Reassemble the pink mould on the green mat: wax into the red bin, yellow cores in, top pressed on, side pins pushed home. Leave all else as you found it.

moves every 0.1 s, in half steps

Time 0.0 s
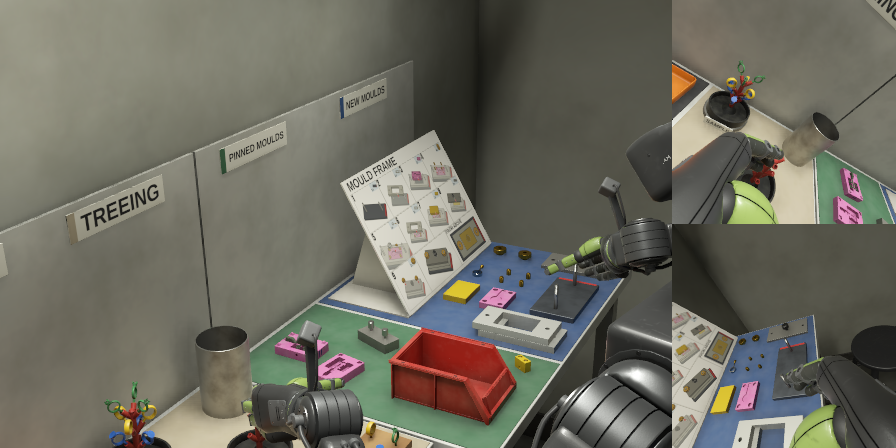C522 R591666608432555549566516573096t515488623i521606624m504606625r487607622l472604602e680642576 L476673524528537589595478479096t515512623i521394624m504394625r487393622l472396602e505690414

R500498498 L500498498
R500494498 L500494498
R500482498e500484500 L500482498e500484500
R500466498e500466500 L500466498e502468500
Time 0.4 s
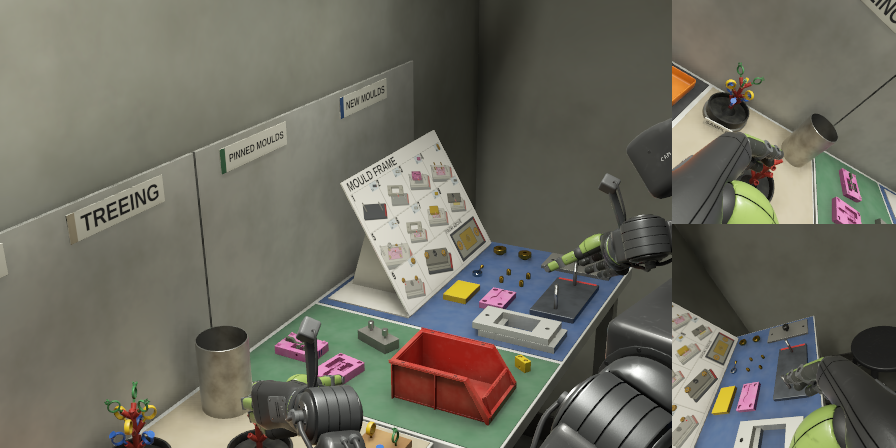C522 R591665608432555549566516573096t515488623i521606624m504606625r487607622l472604602e680641576 L476671524528537588595478479096t515512623i521394624m504394625r487393622l472396602e504689414

R500452500e500456500 L500452500e500456500
R500444500e500454500 L500446500e496452502
R500446498e500454500 L500448498e496452502
R500452498e500456500 L500452498e498456500
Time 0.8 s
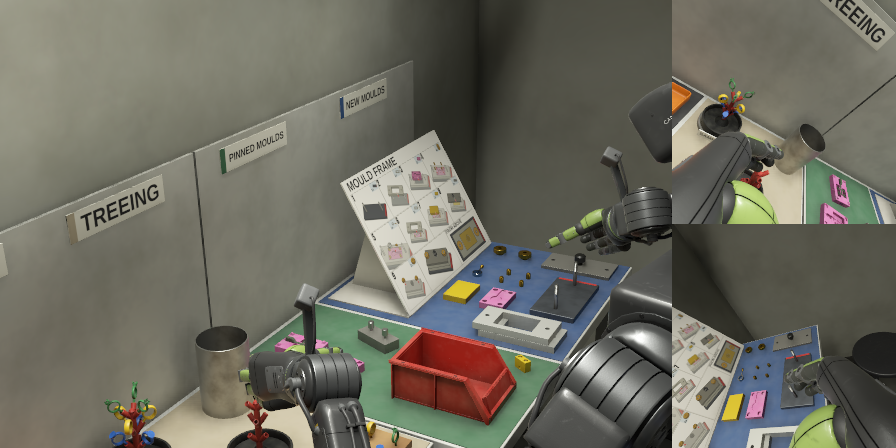C522 R591653608432555549566516573096t515488623i521606624m504606625r487607622l472604602e680631576 L475659524528537588595478479096t515512623i521394624m504394625r487393622l472396602e504679414

R502458498e500458500 L502458498e500458500
R502458498e500458500 L502458498e500460500
R500458498e500460500 L502458498e502460500
R500458498e500458500 L500458498e502458500
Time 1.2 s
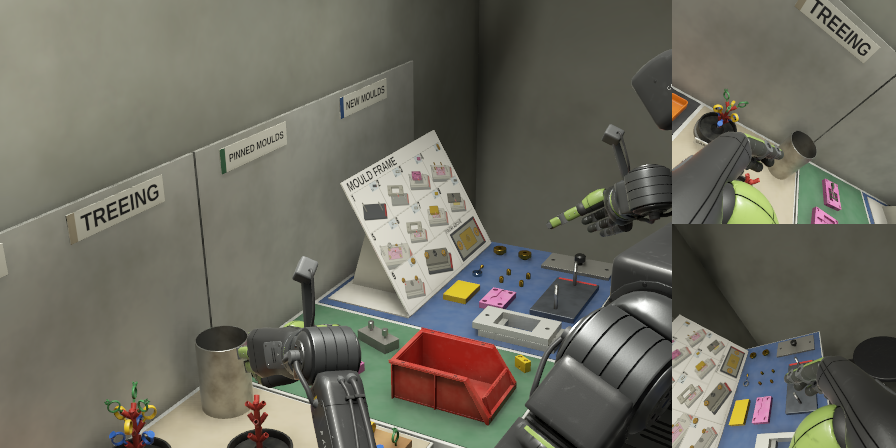C522 R591645608432555549566516573096t515488623i521606624m504606625r487607622l472604602e680622576 L476651524528537588595478479096t515512623i521394624m504394625r487393622l472396602e504670415

R502462498e500458500 L500460498e504458498
R502470498e502462500 L500472498e506464496
R500484496e500480500 L502486498
hold
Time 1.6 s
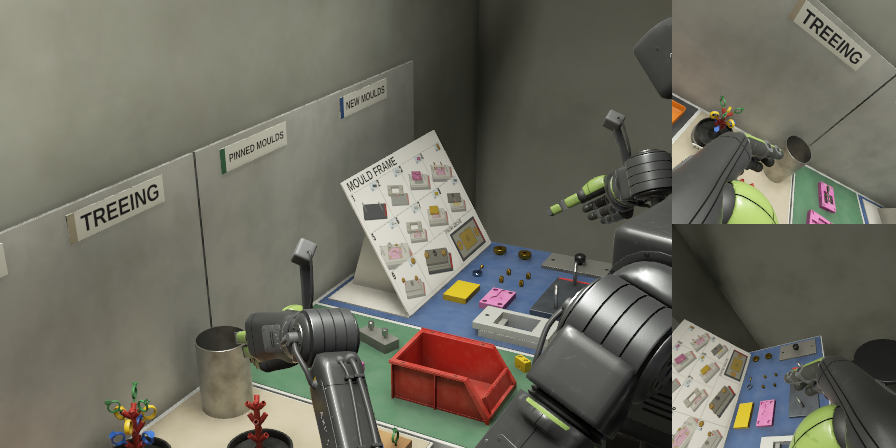C522 R591639608432555549566516573096t515488623i521606624m504606625r487607622l472604602e680614576 L476646525528537588595478479096t515512623i521394624m504394625r487393622l472396602e505663414

R502498498
hold
hold
hold
B501496503
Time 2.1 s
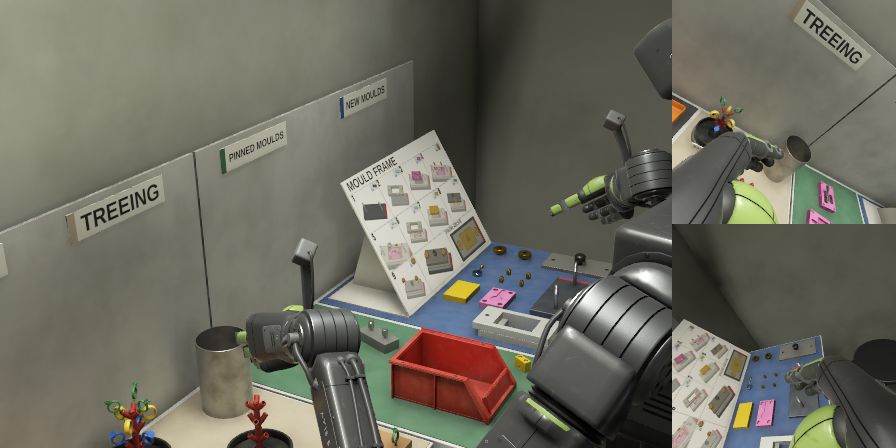C522 R591639608432555549566516573096t515488623i521606624m504606625r487607622l472604602e680615576 L476646525528537589595478479096t515512623i521394624m504394625r487393622l472396602e505663414

B504489507
B508481513
B511473519
B514465525
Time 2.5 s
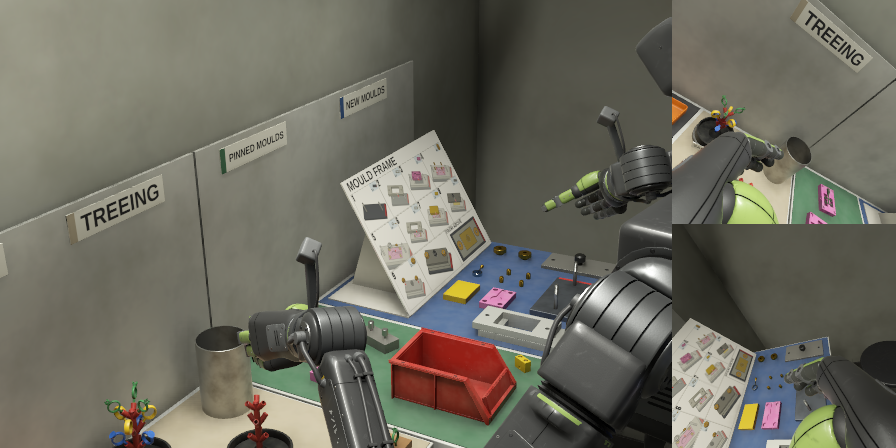C522 R589639614430555547563516576096t515488623i521606624m504606625r487607622l472604602e679615586 L476646526525537590596478483096t515512623i521394624m504394625r487393622l472396602e510663418

B517457530
B519452534
B521447537
B523443540
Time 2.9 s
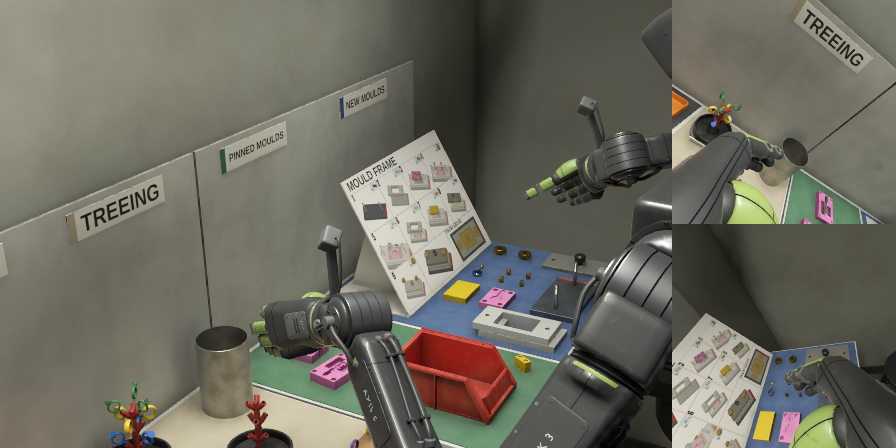C522 R584639630427555541557516581096t515488623i521606624m504606625r487607622l472604602e675615613 L479646533517537591597478491096t515512623i521394624m504394625r487393622l472396602e523663429

B525440542
B526439544
B527437545
B526437544
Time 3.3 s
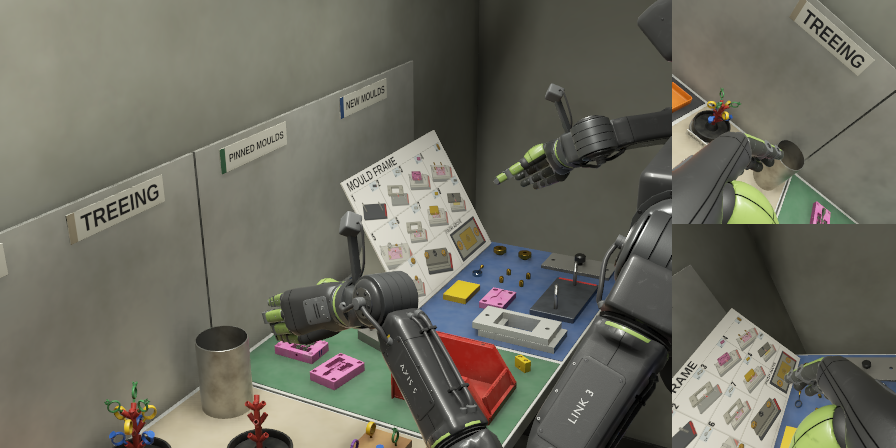C522 R571639655422555530545516588096t515488623i521606624m504606625r487607622l472604602e666615648 L482646544504537593597478505096t515512623i521394624m504394625r487393622l472396602e539663445

B525439543
L500498496 B524442541
B523445539
B520450536
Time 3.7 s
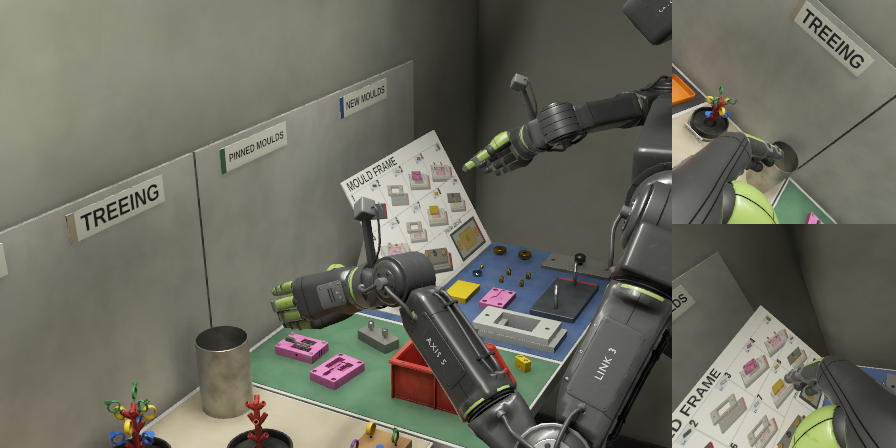C522 R560639674419555521535516592096t515488623i521606624m504606625r487607622l472604602e653615680 L483646554494537593596478516096t515512623i521394624m504394625r487393622l472396602e552663463

B518455532
B515462527
B513469522
B509476517
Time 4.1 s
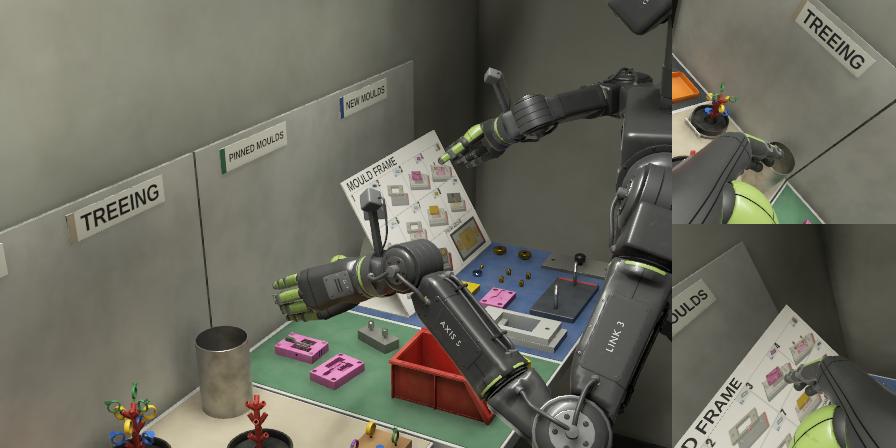C522 R547639689417555513525516595096t515488623i521606624m504606625r487607622l472604602e641615700 L483646561484537591594478525096t515512623i521394624m504394625r487393622l472396602e559663475

B506484511
hold
hold
hold
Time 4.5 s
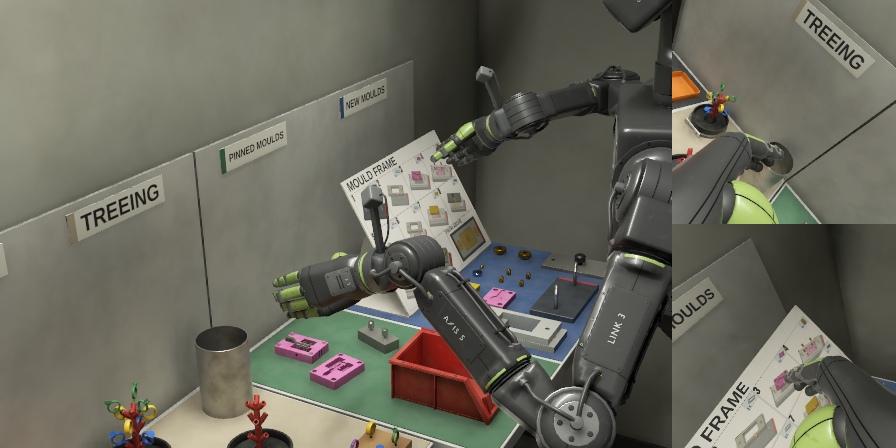C522 R545639691417555511523516596096t515488623i521606624m504606625r487607622l472604602e638615705 L483646563483537591594478527096t515512623i521394624m504394625r487393622l472396602e561663478

hold
hold
hold
hold
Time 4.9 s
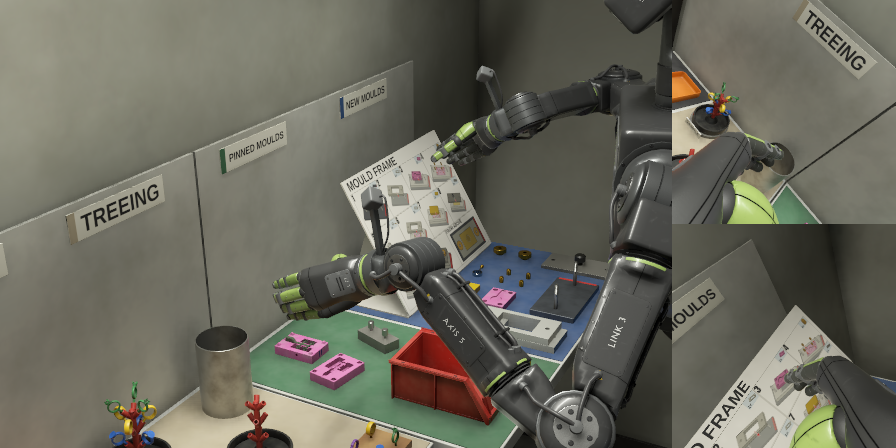C522 R545639691417555511524516596096t515488623i521606624m504606625r487607622l472604602e639615704 L483646562483537591594478527096t515512623i521394624m504394625r487393622l472396602e561663478

hold
hold
hold
hold
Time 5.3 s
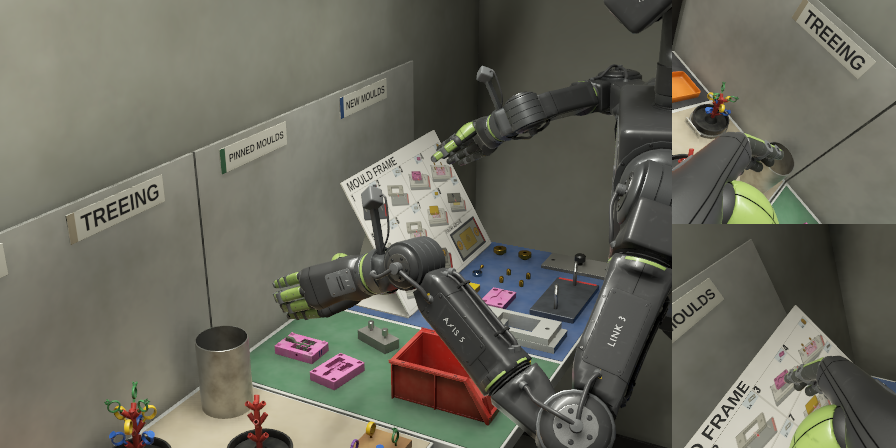C522 R545639691417555511523516596096t515488623i521606624m504606625r487607622l472604602e639615704 L483646562483537591594478527096t515512623i521394624m504394625r487393622l472396602e561663478

Ri499500500m500496500
Ri497500500m500476497r500484501l500495502
Ri496500500m501449480r500456492l502471507
Ri495500500m502445456r502438465l506442491
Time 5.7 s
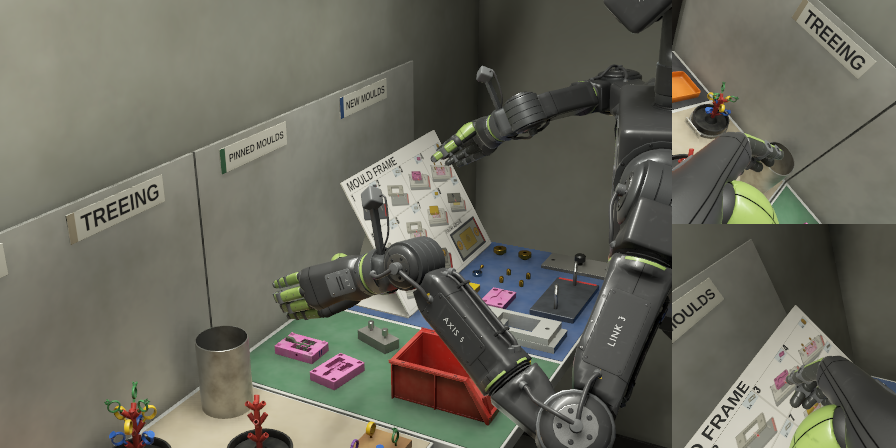C522 R545639691417555511524516596084t515488623i518605624m505568615r487576619l473587608e639615704 L483646562483537591594478527096t515512623i521394624m504394625r487393622l472396602e561663478

Rm502465456r503451448l507441464
Rm501487472r503477457l505466455
Rr501496479l501492467
Rm500498495l500501486
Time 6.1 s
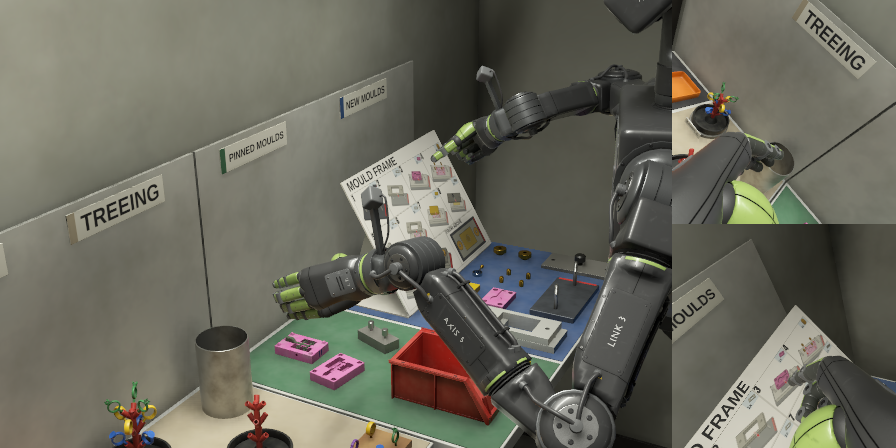C522 R545639691417555511524516596072t515488623i515605624m506544578r490540570l478539564e639615705 L483646562483537591594478527096t515512623i521394624m504394625r487393622l472396602e561663478

Rr500501495l500500494
hold
Rm500500499r500500498
Rr500500499
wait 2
R502500498
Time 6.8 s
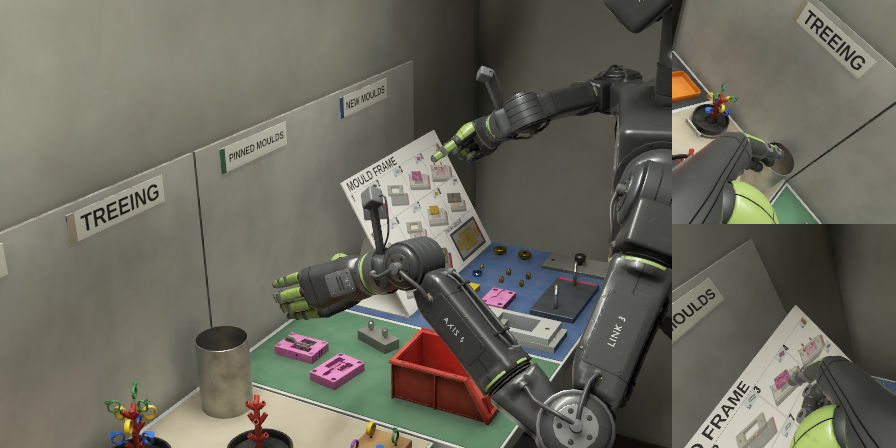C522 R545639691417555511524516596072t515488623i515605624m506543574r490540566l478539559e639615704 L483646562483537591594478527096t515512623i521394624m504394625r487393622l472396602e561663478

R500504494496498498500
R495510488492496496500
R491516482488494497500
R489524476484492495500
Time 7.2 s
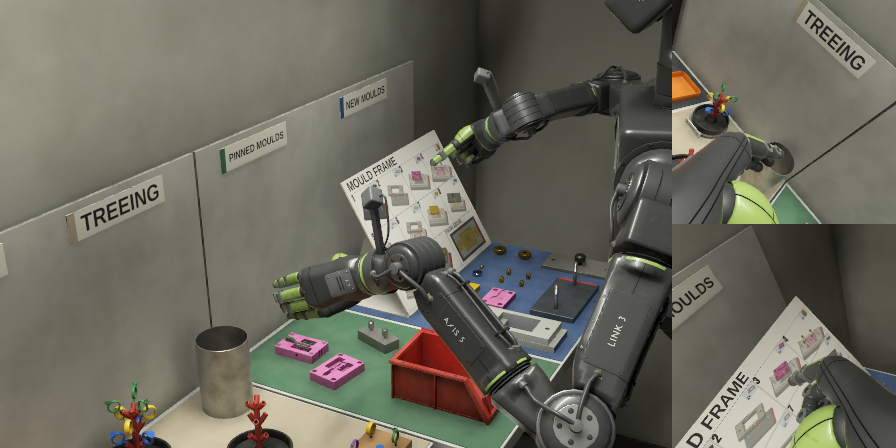C522 R544642689418557506521521595072t515488623i515605624m506543574r490540566l478539559e638615705 L483646562483537591594478527096t515512623i521394624m504394625r487393622l472396602e561663478

R489530470480490493500
R486534463476488491500
R486538455472488489500
R484540447468486489500e480506501
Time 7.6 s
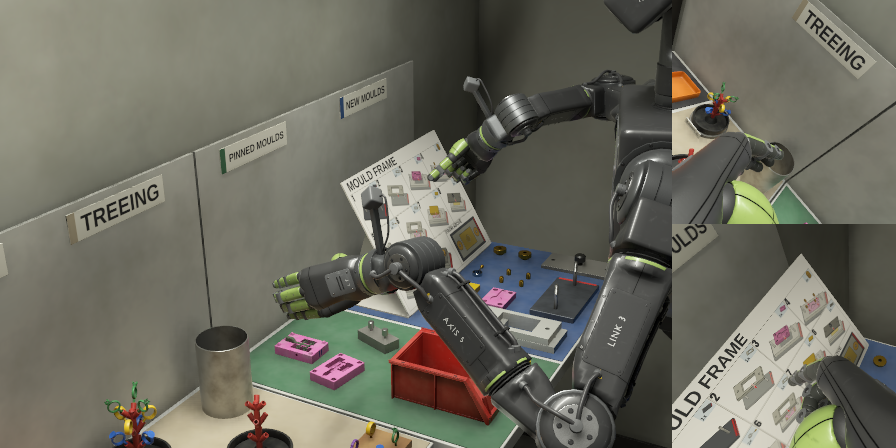C522 R541650680422562489516536592072t515488623i515605624m506543574r490540566l478539559e635618704 L483646562483537591594478527096t515512623i521394624m504394625r487393622l472396602e561663478

R483538439462486490500
R483536429458484490500
R484534419452484490500
R484526413448484490500e474512497
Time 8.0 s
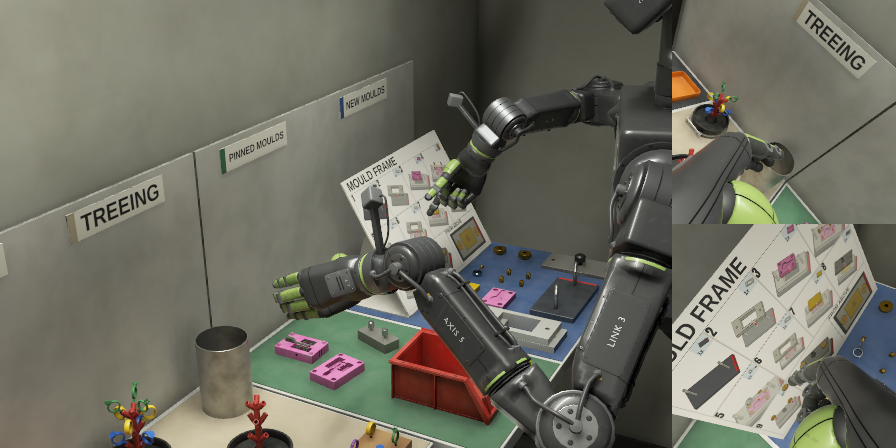C522 R537658664430560461510562578072t515488623i515605624m506543574r490540566l478539559e630621704 L483646562483537591594478527096t515512623i521394624m504394625r487393622l472396602e561663478

R484516409446486490500e470508497
R484504403442488491500e470512497
R484494401438490491500e468514495
R482482401434492491500e468514495
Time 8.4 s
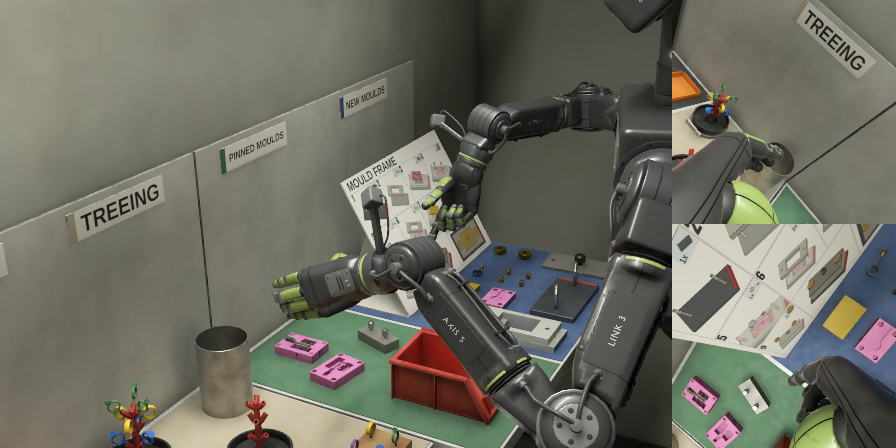C522 R534659643438541433510589545072t515488623i515605624m506543574r490540566l478539559e624623703 L483646562483537591594478527096t515512623i521394624m504394625r487393622l472396602e561663478

R478466403432496493500e466516493
R472452409430500491500e464514494
R466444419428504491500e460512490
R459434430427508489500e458508490
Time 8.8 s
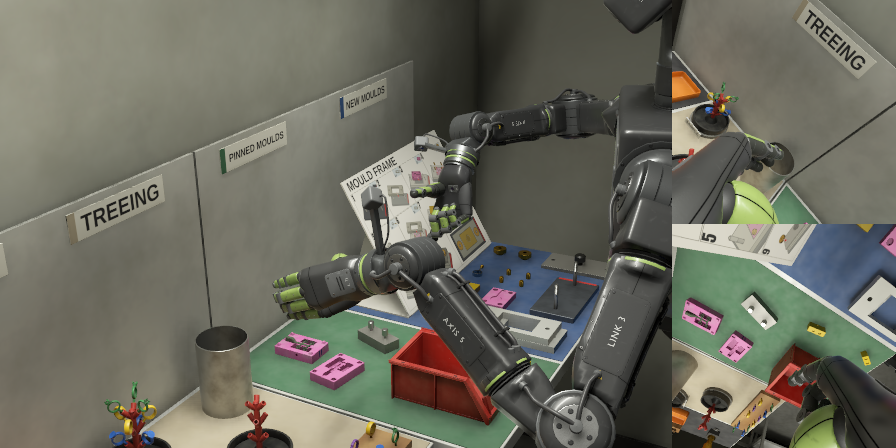C522 R527649623440506420517598495072t515488623i515605624m506543574r490540566l478539559e616626702 L483646562483537591594478527096t515512623i521394624m504394625r487393622l472396602e561663478

R452428444427512487500e457510488
R442426458427518485500e459512488
R435432473429522483500e459512486
R429436487433526479500e457510484
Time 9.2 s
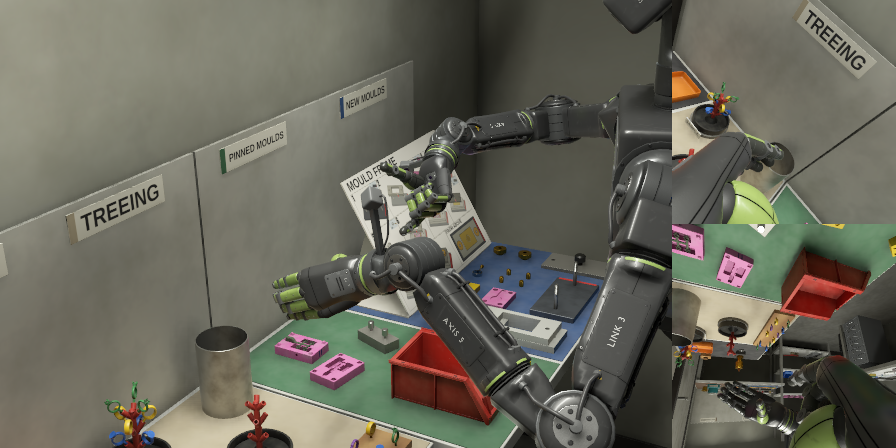C522 R515633614430474434523580444072t515488623i515605624m506543574r490540566l478539559e607628699 L483646562483537591594478527096t515512623i521394624m504394625r487393622l472396602e561663478

R424444499435530475500e459508484
R418458512439532473500e457506482
R417474520443534470500e459506482
R417490526446534466500e459506480
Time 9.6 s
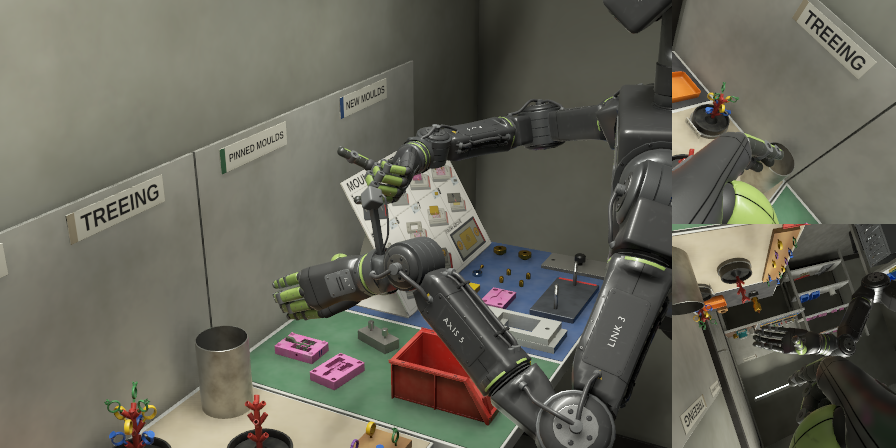C522 R496624617411467467518541411072t515488623i515605624m506543574r490540566l478539559e597629695 L483646562483537591594478527096t515512623i521394624m504394625r487393622l472396602e561663478

R421506529450536462500e461504480
R425520529456536458500
R433534527460534456500
R443546524464532456500
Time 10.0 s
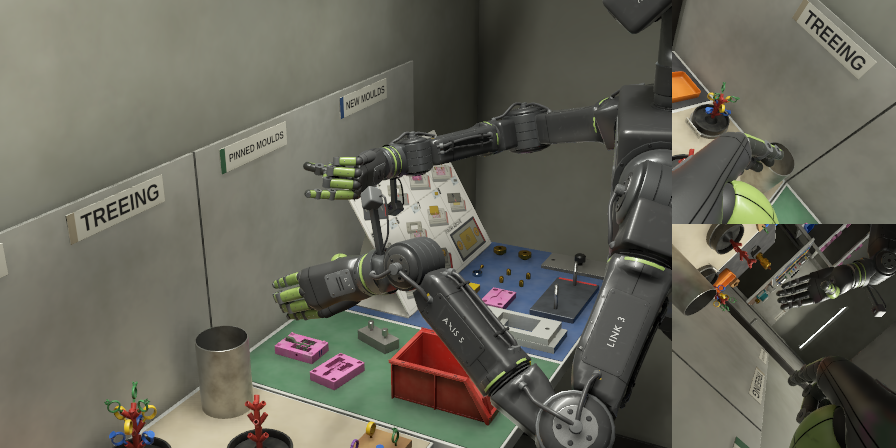C522 R478629624400491499500506400072t515488623i515605624m506543574r490540566l478539559e589629691 L483646562483537591594478527096t515512623i521394624m504394625r487393622l472396602e561663478

R453554520468530453500e465498477
R463560516472528453500e467498477
R474566509476526453500e467496477
R484566505478522453500e469496477
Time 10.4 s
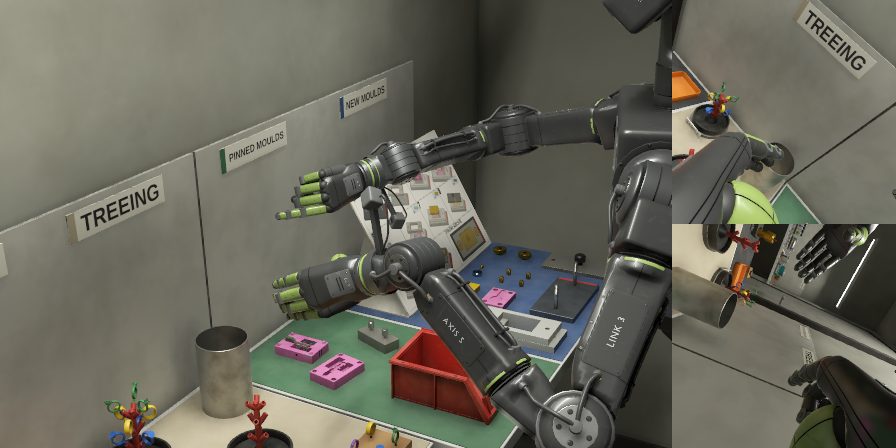C522 R469644629406527518478489403072t515488623i515605624m506543574r490540566l478539559e582628686 L483646562483537591594478527096t515512623i521394624m504394625r487393622l472396602e561663478

R492564498480520453500e471496477
R500560494484518455500e473492479
R508556492486514459500e475492481
R514548489486512463500e479494483
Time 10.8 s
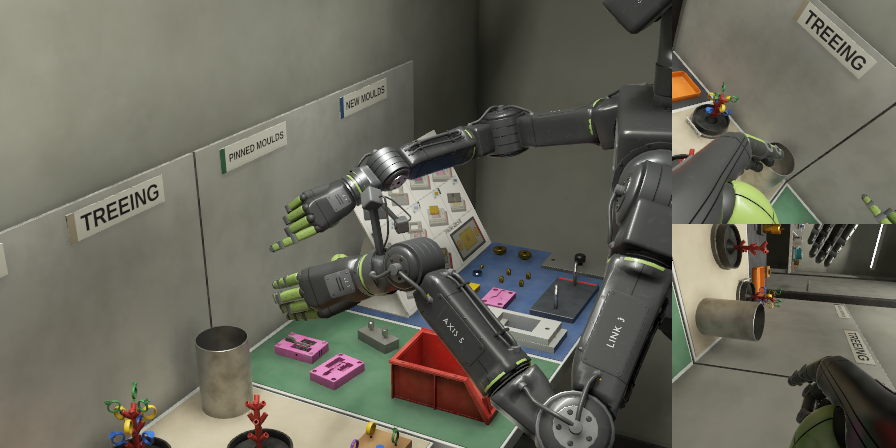C522 R469657628421556524463487408072t515488623i515605624m506543574r490540566l478539559e576627682 L483646562483537591594478527096t515512623i521394624m504394625r487393622l472396602e561663478

R515544485488510464500e481494483
R517538485491508466500
R519532485493506470500
R519526487493506476500
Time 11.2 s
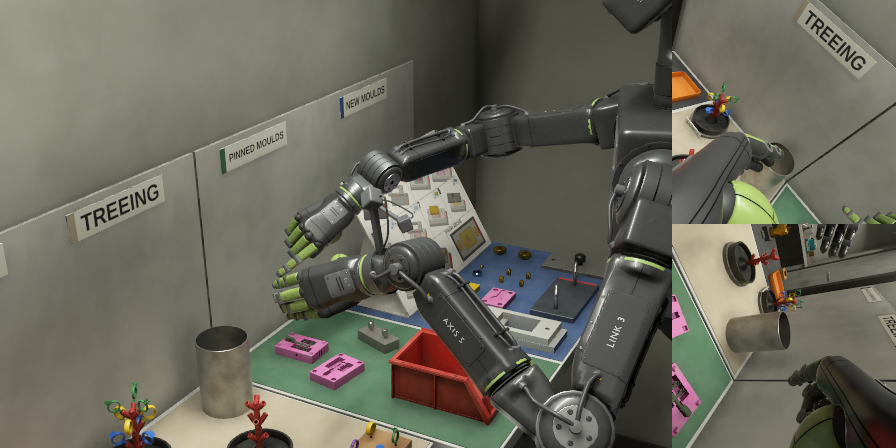C522 R472667625440576524454491412072t515488623i515605624m506543574r490540566l478539559e573626678 L483646562483537591594478527096t515512623i521394624m504394625r487393622l472396602e561663478

R517520487495504480500
R516516489495502482500
R512510493495502486500
R510506496498502492500
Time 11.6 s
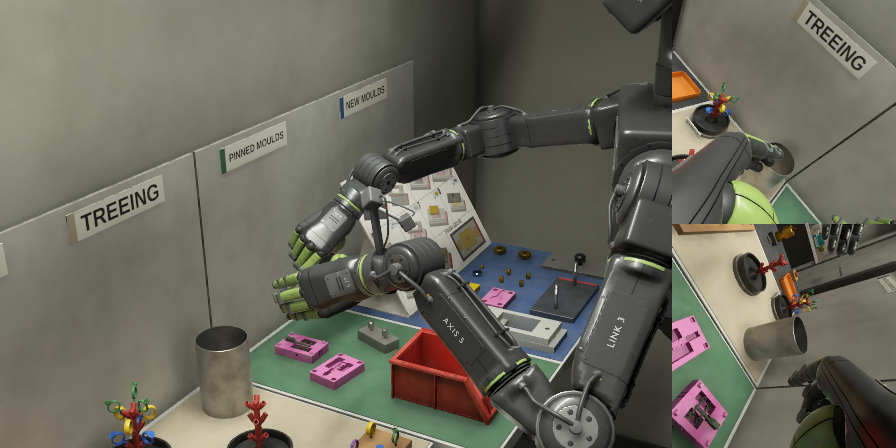C522 R476673623453586522450495414072t515488623i515605624m506543574r490540566l478539559e571626676 L483646562483537591594478527096t515512623i521394624m504394625r487393622l472396602e561663478

R506500498500500496500
hold
hold
hold
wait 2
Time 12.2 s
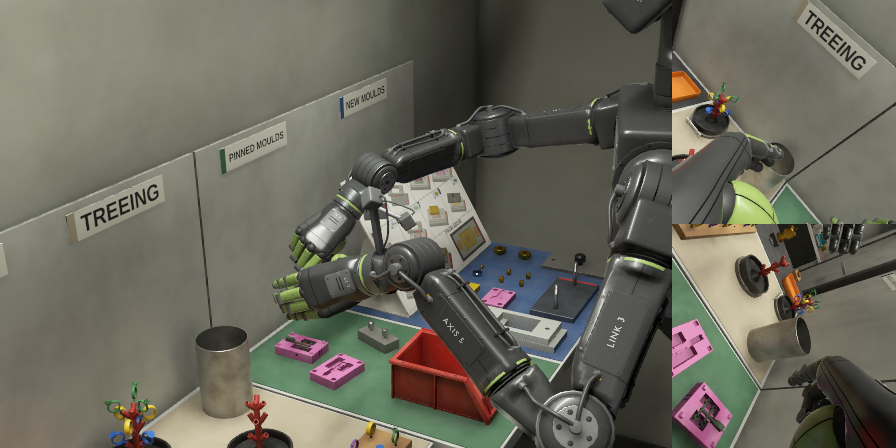C522 R477673622455586522450496414072t515488623i515605624m506543574r490540566l478539559e571626676 L483646562483537591594478527096t515512623i521394624m504394625r487393622l472396602e561663478

R506496502
hold
hold
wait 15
Li498500500m500512501r500507501l500501500
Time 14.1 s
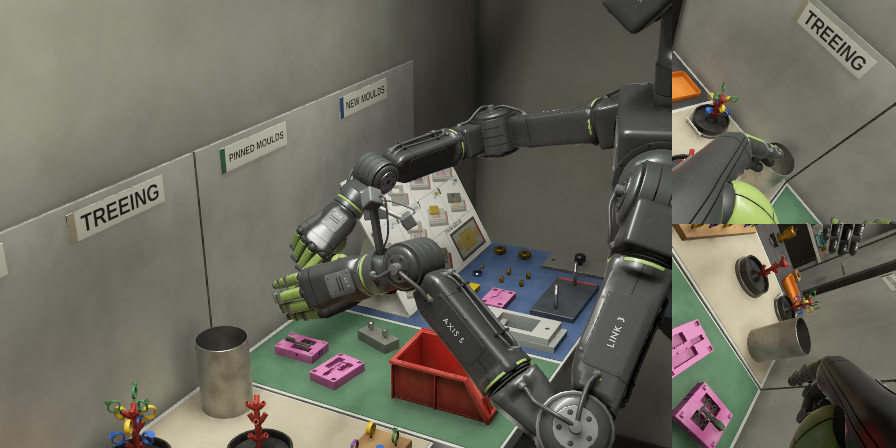C522 R477673622455586522450496414072t515488623i515605624m506543574r490540566l478539559e571626676 L483646562483537591594478527096t515512623i521394624m504394625r487393622l472396602e561663478

Li496500500m500543488r500533498l502518507
Li495500500m501559464r502562474l505549500
Lm502545454r502556453l507563475
Li498500500m502521464r503532451l505545452
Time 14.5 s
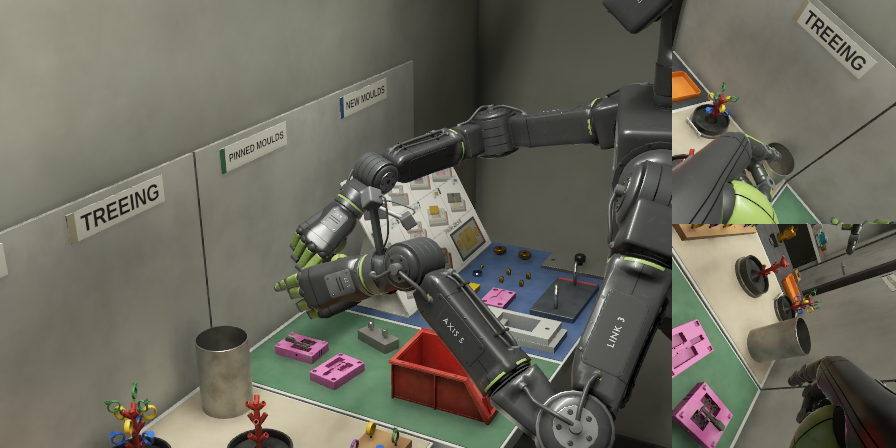C522 R477673622455586522450496414072t515488623i515605624m506543574r490540566l478539559e571626676 L483646562483537591594478527072t515512623i516396624m505454587r490458588l477455593e561663478

Lm501505484l503518460
Lm501502493r500501490l500500480
Lm500500496l501500497
Lm500500497r500500498l501500498
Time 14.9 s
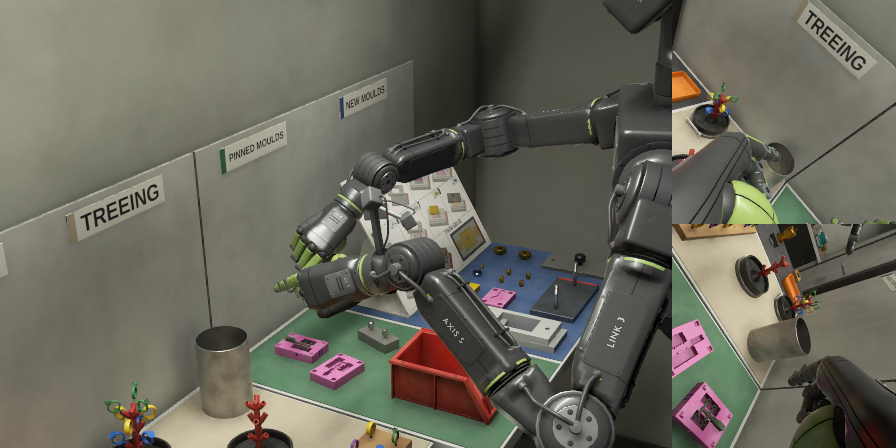C522 R477673622455586522450496414072t515488623i515605624m506543574r490540566l478539559e571626676 L483646562483537591594478527072t515512623i516395624m506456575r490461569l479462562e561663478

Ll501500498
Lr500500498
Lr500500498
Ll500499499
R500500500t500511501i500484500 Lt500489501i499511501r500499499
R496506502i500483498 Lt500488501
R492518502t500513501i500485495 Lt500487501i500513501
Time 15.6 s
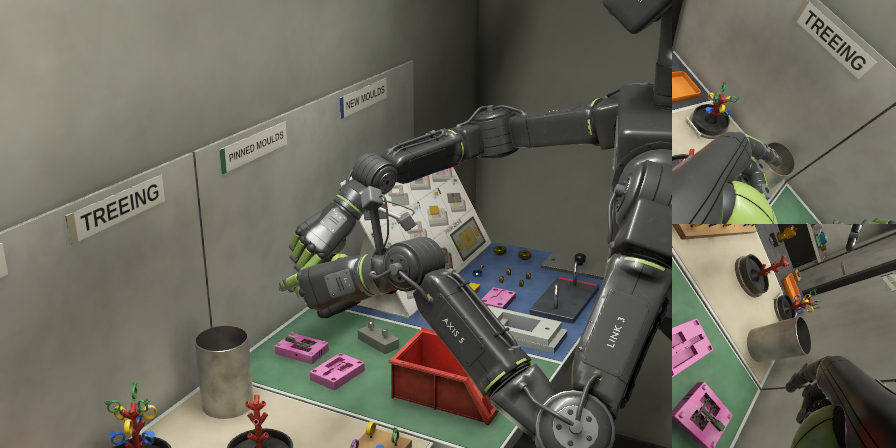C522 R476674622455586522450496414057t515496624i515592624m506543574r490540566l478539559e571626676 L483646562483537591594478527058t515504624i515404625m506457575r490460567l479461560e561663478

R486530505t500510497i501486483 Lt500488500i500513500
R478542507t500511491i501488486 Lt500487500i500513500
R472552507t501513483i501490490 Lt500488500i500512500
R472558507498502500500t501510485i501491497 Lt500499500i500501500
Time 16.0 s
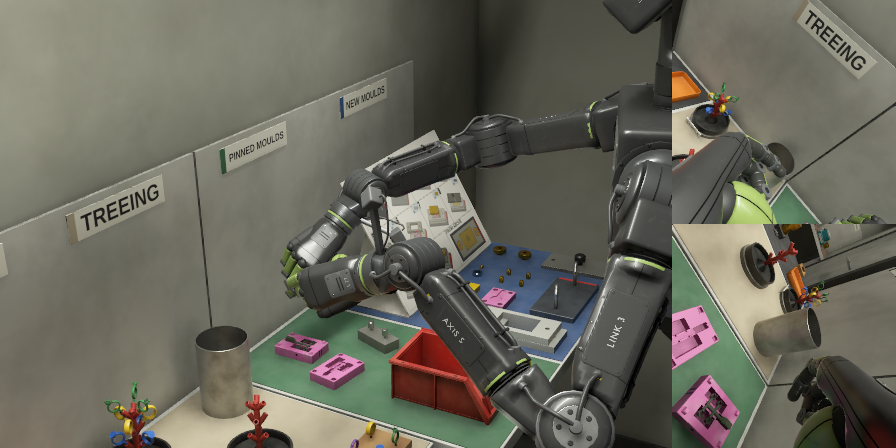C522 R471683624455587522450496414034t516511616i516576608m506543574r490540566l478539559e568630671 L483646562483537591594478527036t515489624i515419625m506457575r490460567l479461560e561663478

R474562505t501511490i502488499 Lt500489499i501511499m500500498r500500498l500500499
R478556505t500510497i501489500 Lt500497500i500504500m500500499r500500499l500501500
R484548505t501511499i501495500e487520467
R490538502t501509500i500497500 Lt500496500i500505500
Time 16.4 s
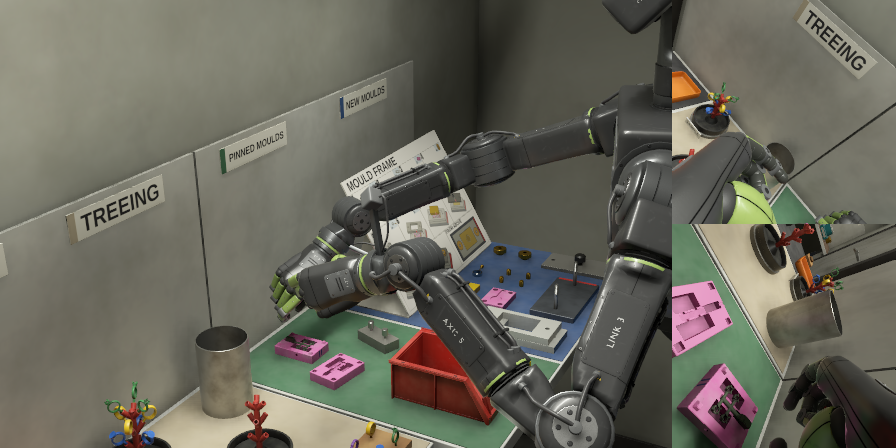C522 R466695624456587521449495414016t517524607i518564608m506543574r490540566l478539559e566636664 L483646562483537591594478527028t515484624i515425625m506457573r490460565l478461559e561663478

R496524502t501507500 Lt501481497i502519496m500500498r500500498l501499498
R500512500t500501500 Lt500495499i500505499m500500501r500500501l501499500
Rt500501498i501493497m500500499r500500499l501500499 Lt499504501i499493501r500500501
Rt500500499i500499500m500501500r500500501l501500500 Lt499510501l500500501
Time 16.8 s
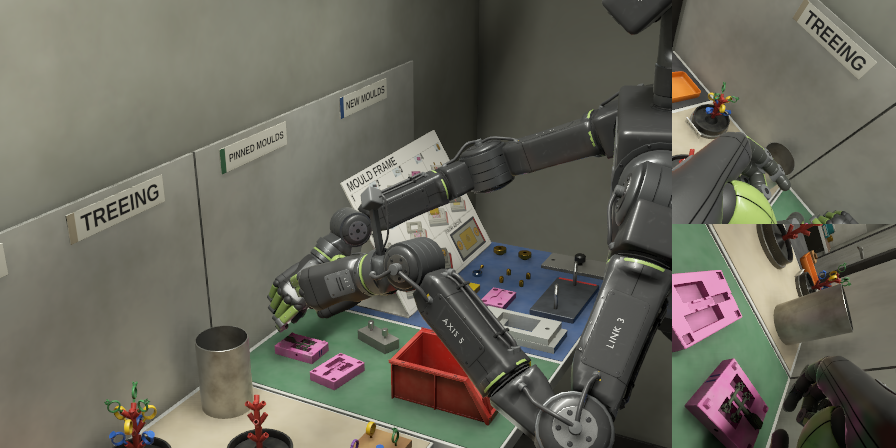C522 R465699625455587521449495414009t517529607i518563608m506543574r490540566l478539559e565638661 L483646562483537591594478527012t515474623i516435624m506457573r490460565l479461559e561663478

Rt501504498i501496498r500500499 Lt500506501
R504498502t501510497i501493497m500500497r500500497l500501498
Rt500501501i500502501m500500501r499500500l500500501
Ri499504502m500500501r500500501l500500501
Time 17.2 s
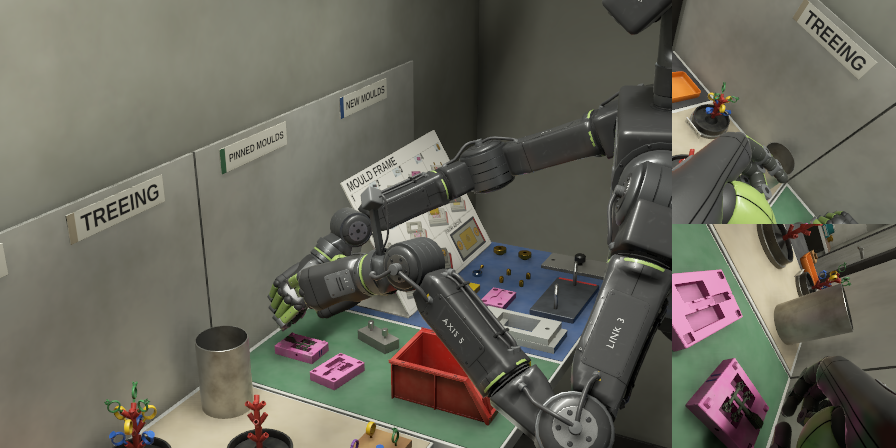C522 R465699625455587521449495414000t518536604i519557605m506543572r490540564l479539558e565638661 L483646562483537591594478527027t515482624i515424626m506457574r490460566l479461559e561663478

Rr500500502 L506496504
hold
L504496502
hold
hold
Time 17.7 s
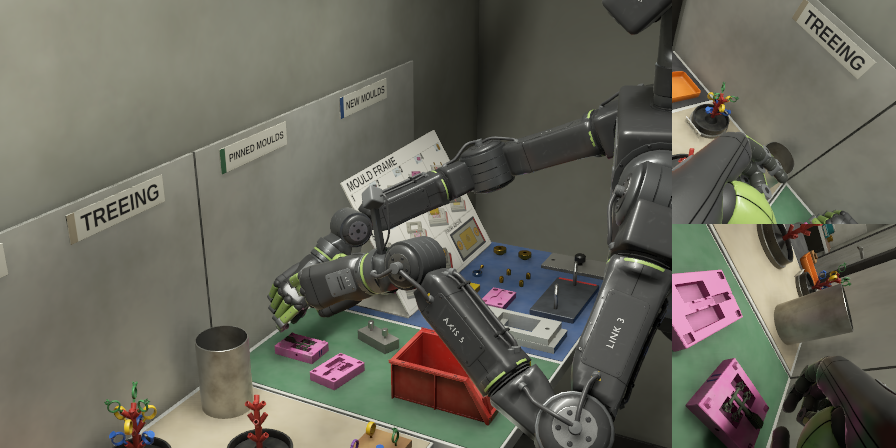C522 R465699625455587521449495414007t518531606i518562608m506544574r490540566l479539560e565638661 L483646562483537591594478527027t515482624i515424626m506457574r490460566l479461559e561663478

R504506502
R502518502502500502500
R502530500
R502532498
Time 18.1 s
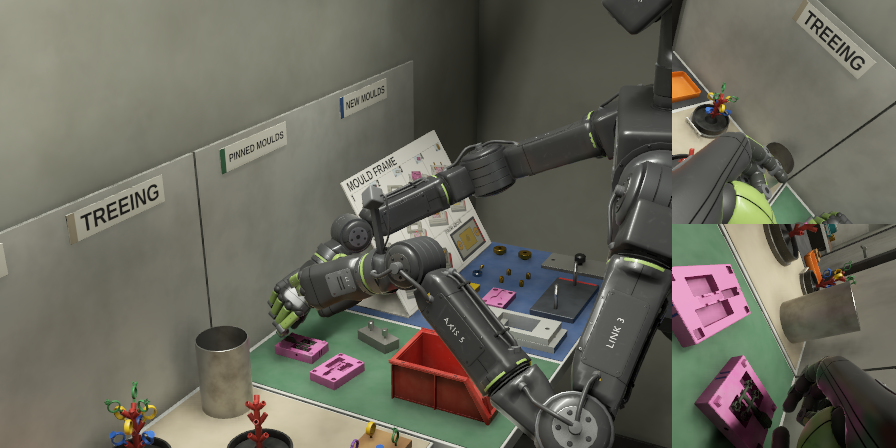C522 R465703625455586522449496414007t518531606i518562608m506544574r490540566l479539560e565640659 L483645562483537591594478527027t515482624i515424626m506457574r490460566l479461559e561663478

R504528500500502500500
R504518500
hold
hold
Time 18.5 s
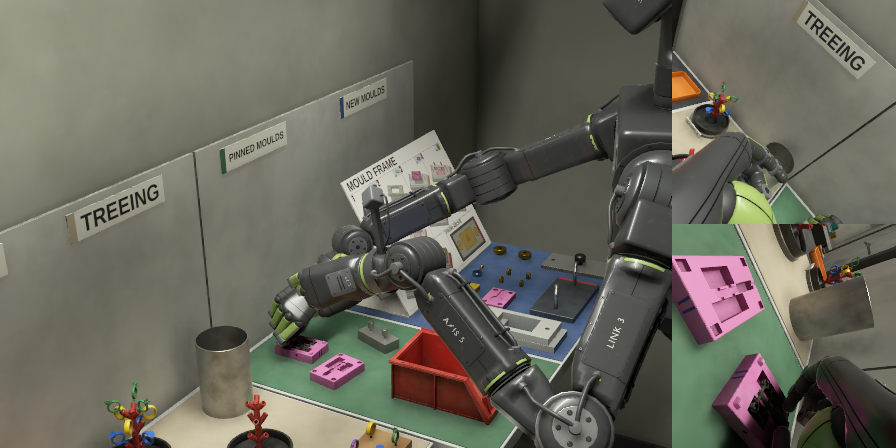C522 R465708625455586523449495414006t517532606i518562608m506544574r490540566l479539560e565642657 L483645562483537591594478527027t515482624i515424626m506457574r490460566l479461559e561663478

hold
Rt501504500i501495500
hold
hold
Rt500503500i500495500
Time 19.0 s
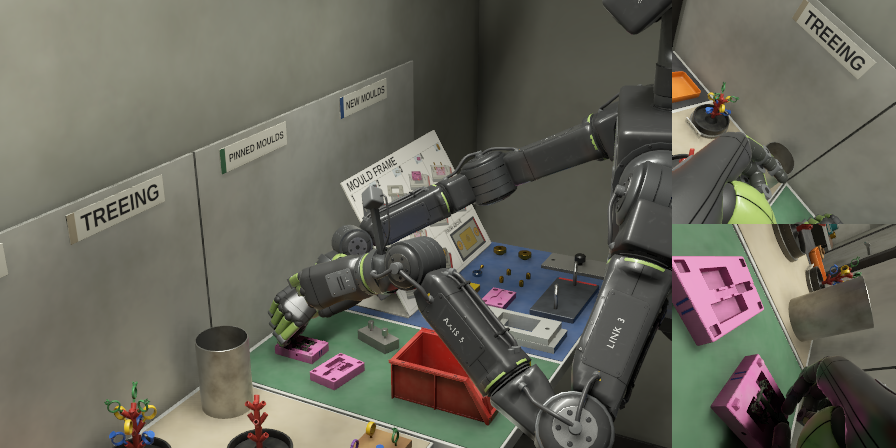C522 R464707624455586522449495414002t518535606i519559608m506544574r490540566l479539560e565642657 L483646562483537591594478527027t515482624i515424626m506457574r490460566l479461559e561663478

Rt500497500i500495500
Ri500495500
Rt500497500i501495500
Ri501495500
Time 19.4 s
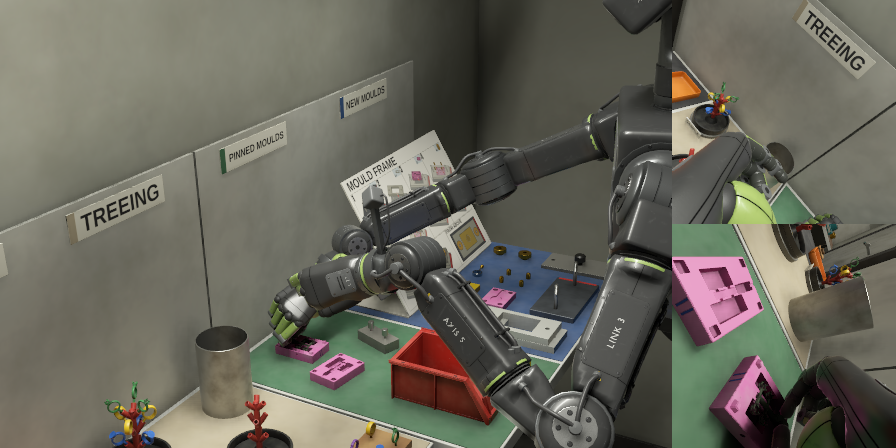C522 R464707624455586522449495414002t518532606i519555608m506544574r490540566l479539560e565642657 L483645562483537591594478527027t515482624i515424626m506457574r490460566l479461559e561663478

Rt500502500i500498499m500500499l500500499
Rt500505499i500498498m500500497r500500497l500500497
Rl501500497
Ri501497499m500500497r500500497
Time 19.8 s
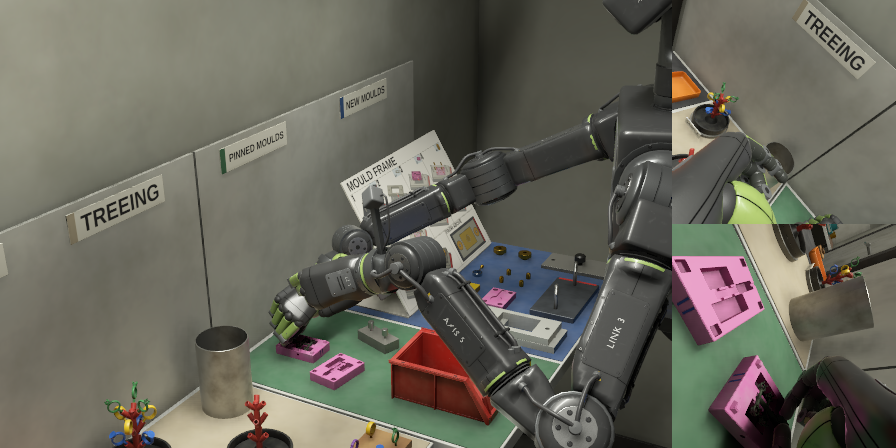C522 R465708625455586522449495414000t517534606i519554607m506544572r490540564l479539557e565642657 L483645562483537591594478527027t515482624i515424626m506457574r490460566l479461559e561663478

R504502502m500500497r500500497l501501497
Rt501503499m500500497
hold
Rm500500497r500500497l500500498
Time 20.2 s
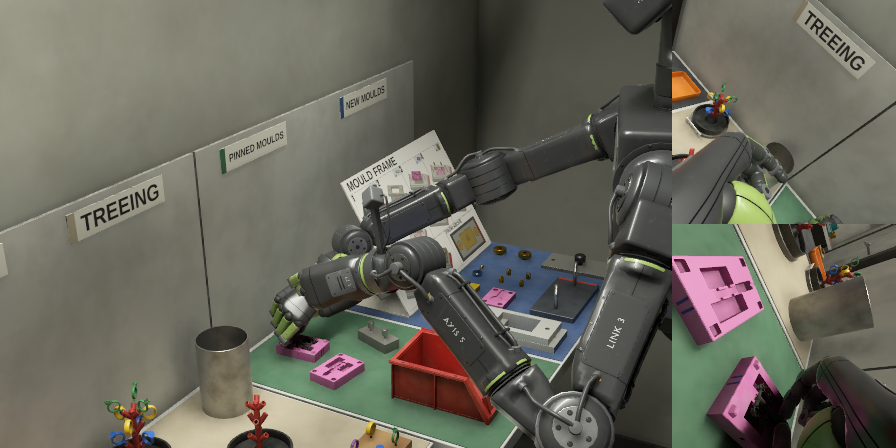C522 R465707625455586522449495414000t517535606i520553607m506544568r490540561l479540555e565642657 L483645562483537591594478527027t515482624i515424626m506457574r490460566l479461559e561663478

hold
hold
Ri500497499m500501498r500501499l500501499
R504500502
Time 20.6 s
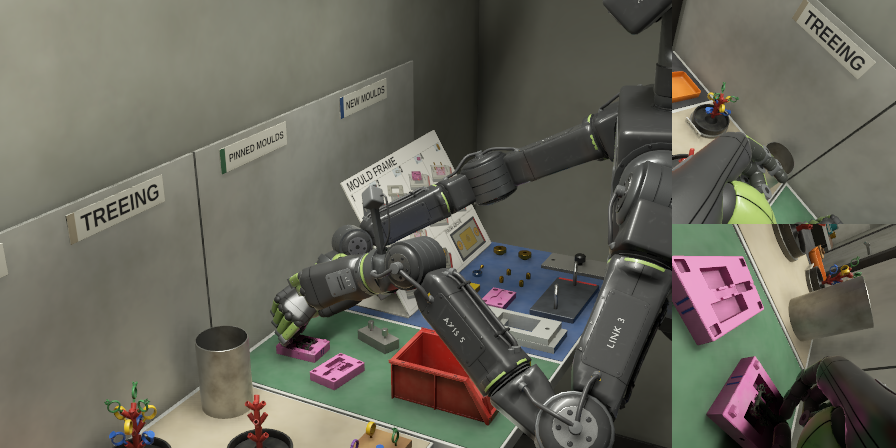C522 R465707625455586522449495414000t517535606i520553607m506544566r490540559l479540553e565642657 L483645562483537591594478527027t515482624i515424626m506457574r490460566l479461559e561663478

R504498502
R504494502r499501499
R504488502
R504482502t500502499i500498499
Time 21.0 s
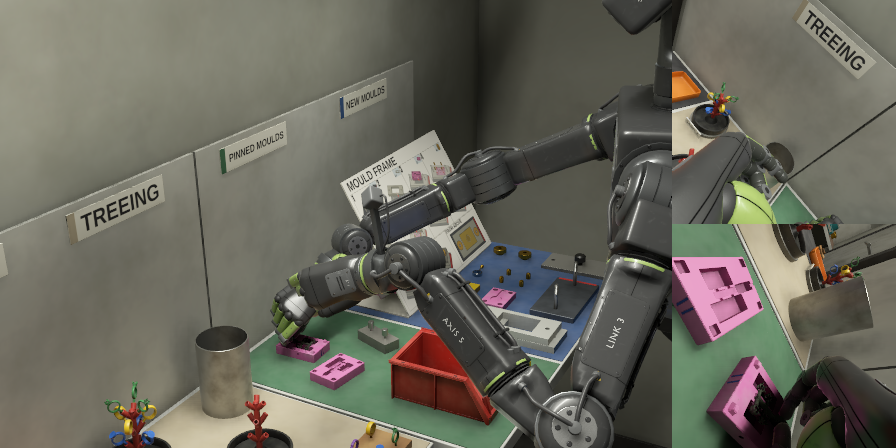C522 R465707625455586523449496414000t518535606i519553608m506545565r490541558l479541552e565642658 L483646562483537591594478527027t515482624i515424626m506457574r490460566l479461559e561663478

R510476498500496500500m500499501r500500501l500500501
R516470493500490500500m500499502r500500502
R527464485500484500500l500499502
R541462478500476502500m500500502
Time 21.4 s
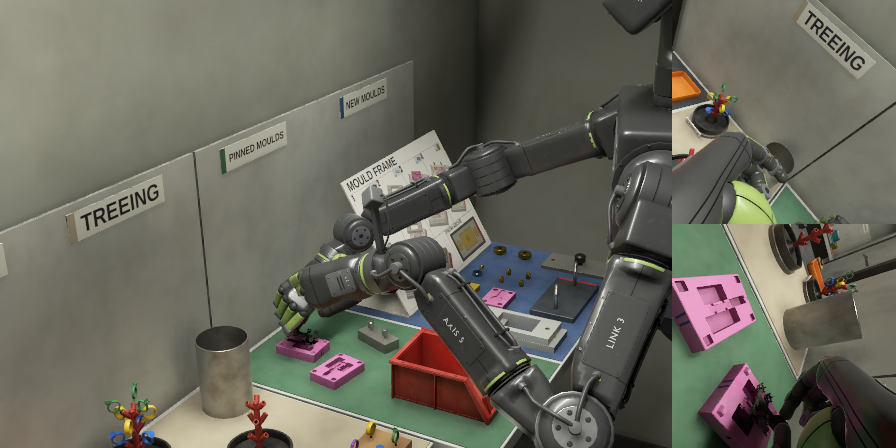C522 R467701623454586520454496411000t517535606i519553608m506544566r490541559l478541554e566640662 L483645562483537591594478527027t515482624i515424626m506457574r490460566l479461559e561663478

R553466472500468500500e520488537
R559470467498464500500e519492533
R561474465498462500500
R560478463500462498500
